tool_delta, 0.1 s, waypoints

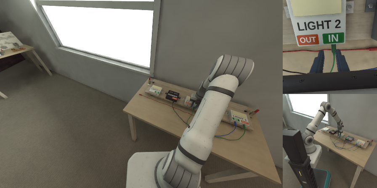R 451 666 523, 0 100 1, 89 0 -45, 25. Base. Camera 1551, 0 70 71, 100 0 0

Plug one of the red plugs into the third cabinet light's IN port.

R499469497500500489500 B500500500
